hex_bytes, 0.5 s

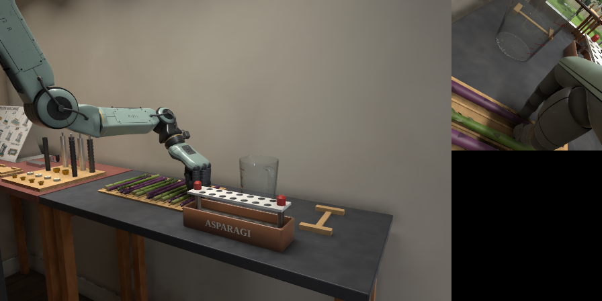R -91 326 1004, 2 100 -2, 80 -3 -60, 3, tips 19 41 149, 21 72 151, 8 52 89, -13 49 80. Base. Camera 354, 0 18 98, 100 0 0

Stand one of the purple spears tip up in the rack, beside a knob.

7FD7FE806800800800FFF80785080180C787801800800800800800800800800800
